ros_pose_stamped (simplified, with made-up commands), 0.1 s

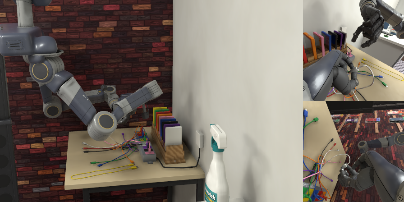R 441 -31 197, 22 72 -66, -95 32 4, 17, tips 15 24 124, 15 69 126, 6 43 74, -10 40 66, -21 39 60. L 413 33 124, -48 -62 -62, -71 69 -14, 0, tips 17 -35 106, 19 -54 108, 6 -45 63, -10 -43 56, -22 -42 51. Base. Camera -71 -1752 739, 34 91 -26, 94 -35 -1
right_pose: {position: {x: 0.4409, y: -0.0309, z: 0.1974}, orientation: {x: -0.524, y: 0.745, z: 0.255, w: 0.325}}
right_gripper: {position: 0.0166}
right_thumb: {thumb_x: 0.0148, thumb_y: 0.0244, thumb_z: 0.1243}
right_index: {index_x: 0.0150, index_y: 0.0686, index_z: 0.1257}
right_middle: {middle_x: 0.0057, middle_y: 0.0435, middle_z: 0.0739}
right_ring: {ring_x: -0.0098, ring_y: 0.0402, ring_z: 0.0664}
right_little: {little_x: -0.0214, little_y: 0.0393, little_z: 0.0598}
left_pose: {position: {x: 0.4131, y: 0.0326, z: 0.1242}, orientation: {x: 0.321, y: -0.840, z: 0.228, w: 0.373}}
left_gripper: {position: 0.0000}
left_thumb: {thumb_x: 0.0171, thumb_y: -0.0351, thumb_z: 0.1057}
left_index: {index_x: 0.0188, index_y: -0.0540, index_z: 0.1080}
left_middle: {middle_x: 0.0062, middle_y: -0.0452, middle_z: 0.0628}
left_ring: {ring_x: -0.0105, ring_y: -0.0425, ring_z: 0.0558}
left_little: {little_x: -0.0221, little_y: -0.0422, little_z: 0.0510}
base: {forward: 0.0000, left: 0.0000, turn_left: 0.000}

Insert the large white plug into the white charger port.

right_pose: {position: {x: 0.4220, y: 0.0021, z: 0.2007}, orientation: {x: -0.478, y: 0.799, z: 0.176, w: 0.320}}
right_gripper: {position: 0.0168}
right_thumb: {thumb_x: 0.0149, thumb_y: 0.0242, thumb_z: 0.1243}
right_index: {index_x: 0.0146, index_y: 0.0690, index_z: 0.1257}
right_middle: {middle_x: 0.0056, middle_y: 0.0434, middle_z: 0.0738}
right_ring: {ring_x: -0.0099, ring_y: 0.0401, ring_z: 0.0658}
right_little: {little_x: -0.0211, little_y: 0.0385, little_z: 0.0592}
left_pose: {position: {x: 0.4217, y: 0.0386, z: 0.1294}, orientation: {x: 0.336, y: -0.803, z: 0.277, w: 0.407}}
left_thumb: {thumb_x: 0.0184, thumb_y: -0.0429, thumb_z: 0.1021}
left_index: {index_x: 0.0200, index_y: -0.0463, index_z: 0.1034}
left_middle: {middle_x: 0.0063, middle_y: -0.0446, middle_z: 0.0627}
left_ring: {ring_x: -0.0107, ring_y: -0.0428, ring_z: 0.0555}
left_little: {little_x: -0.0218, little_y: -0.0422, little_z: 0.0510}
base: {forward: -0.0002, left: -0.0002, turn_left: 0.000}
